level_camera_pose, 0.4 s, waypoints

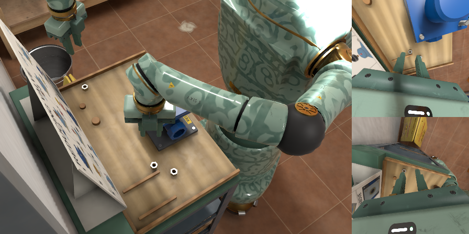R -254 752 704, 0 100 1, 45 -1 89, 27. L -28 752 433, 0 100 0, 100 0 1, 28. Base. Camera 898, 4 84 53, 100 -4 0
R437688426500600501545499589027 L493688358500600500600500501028 B500500500

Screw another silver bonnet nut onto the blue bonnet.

L496704351500600500583500556028
